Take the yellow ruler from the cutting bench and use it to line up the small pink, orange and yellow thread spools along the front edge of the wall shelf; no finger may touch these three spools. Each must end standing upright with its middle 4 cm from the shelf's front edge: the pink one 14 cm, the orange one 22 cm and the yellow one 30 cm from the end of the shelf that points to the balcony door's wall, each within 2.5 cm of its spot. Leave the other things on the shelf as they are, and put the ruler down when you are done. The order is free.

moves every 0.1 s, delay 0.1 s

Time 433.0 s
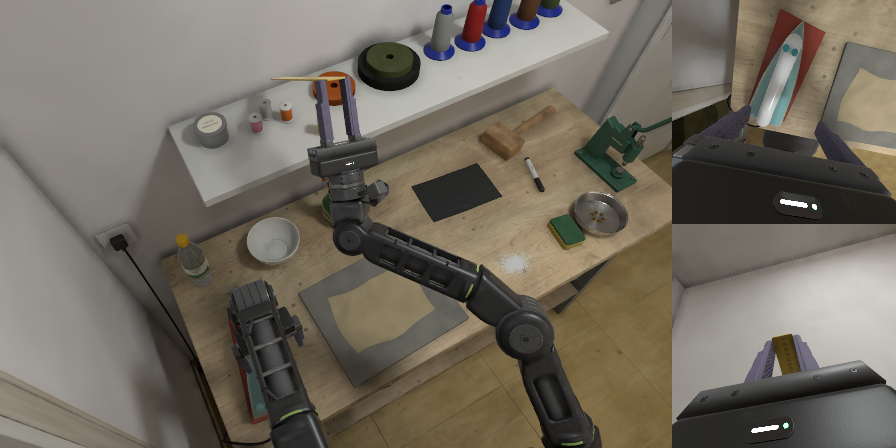C556 R496634413487424563590517539033e578703331 L461758339500600500588500547110e495684261

R502499499
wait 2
R501503499499500500500
R501507499
R501511498498499499500
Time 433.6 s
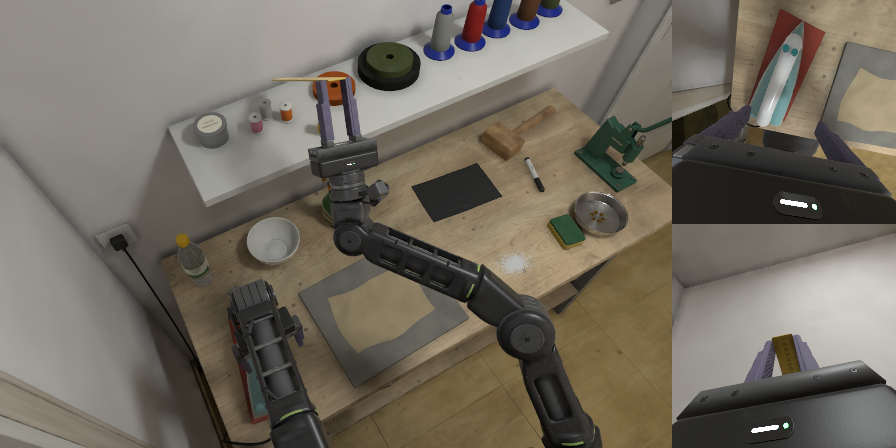C556 R496634413487424564590518539033e579703331 L461758339500600500588500547110e495684261

R501514499497499498500
R502512499
R501509498498500500500
R501506496
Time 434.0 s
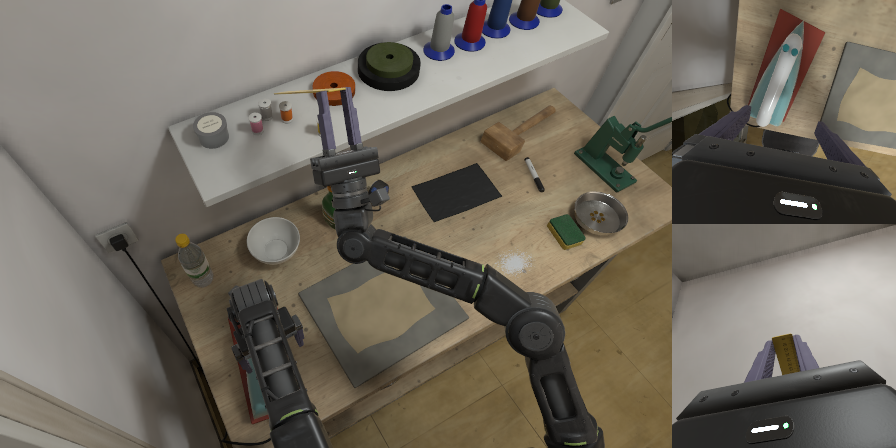C556 R496640413485426566590517539033e582702332 L461758339500600500588500547110e495684261

R503501492500500500500
R504499487
R505500483
R505500482
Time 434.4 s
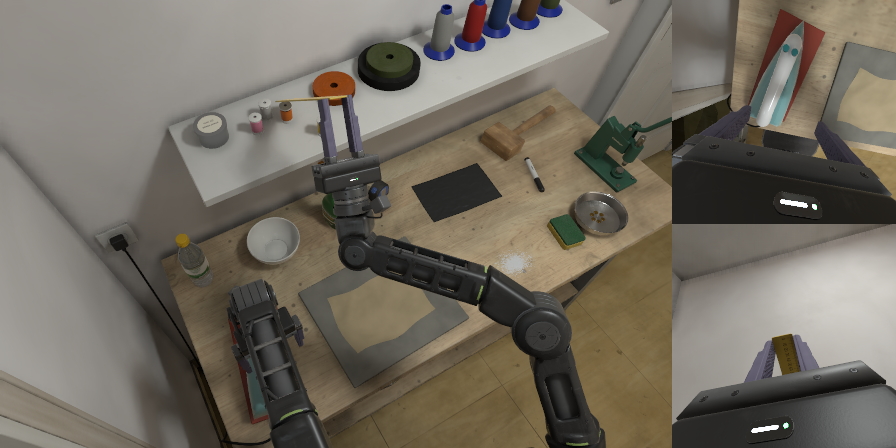C556 R497642410485427567590517539033e585700331 L461758339500600500588500547110e495684261

R505500482
R505500481
R505500481
R506500481e509495498
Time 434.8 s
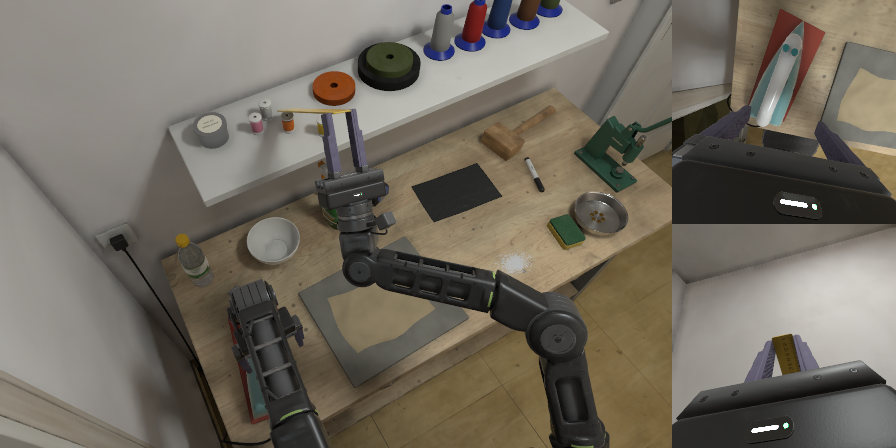C556 R498643402485427567590517539033e589696329 L461758339500600500588500547110e495685261

R505500482
R505500482
R504500482
R504500485
